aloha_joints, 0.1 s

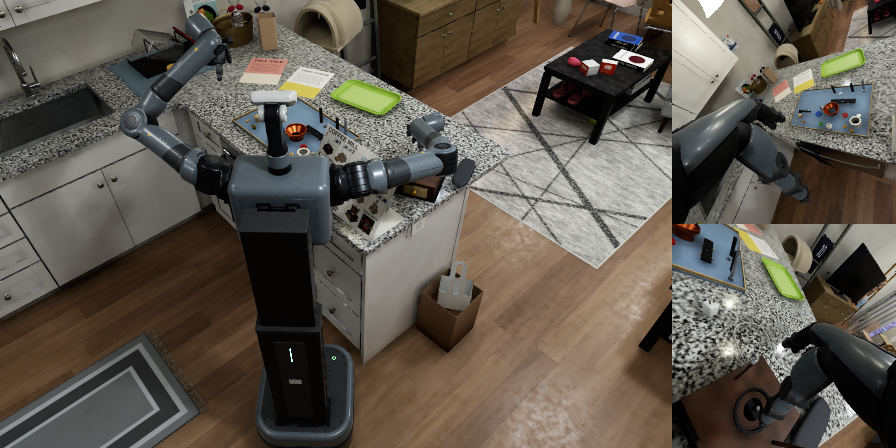R joints 47 81 -62 85 84 -36 11, 644 -468 168, 0 1 -100, 99 12 0, 96, tips 17 -13 122, 29 103 124, 6 107 124, -18 107 121. L joints 82 82 -36 110 87 -98 47, 547 256 583, 0 0 -100, -100 0 0, 96, tips 17 13 122, 29 -106 123, 6 -107 125, -18 -107 121. Torso joints 840. Base. Camera -1096 -234 1494, 70 5 -71, 4 -100 -2
[1.429, 1.429, -0.630, 1.921, 1.526, -1.703, 0.827, 1.00, 0.017, 0.013, 0.122, 0.029, -0.106, 0.123, 0.006, -0.107, 0.125, -0.018, -0.107, 0.121, 0.813, 1.419, -1.078, 1.482, 1.461, -0.620, 0.195, 1.00, 0.017, -0.013, 0.122, 0.029, 0.103, 0.124, 0.006, 0.107, 0.124, -0.018, 0.107, 0.121, 0.840, 0.000, 0.000, 0.000]

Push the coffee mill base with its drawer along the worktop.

[1.425, 1.434, -0.628, 1.927, 1.528, -1.700, 0.829, 1.00, 0.017, 0.013, 0.122, 0.029, -0.106, 0.123, 0.006, -0.107, 0.125, -0.018, -0.107, 0.121, 0.782, 1.346, -1.109, 1.423, 1.349, -0.560, 0.291, 1.00, 0.017, -0.013, 0.121, 0.029, 0.107, 0.123, 0.006, 0.107, 0.124, -0.018, 0.107, 0.121, 0.842, 0.000, 0.000, 0.000]
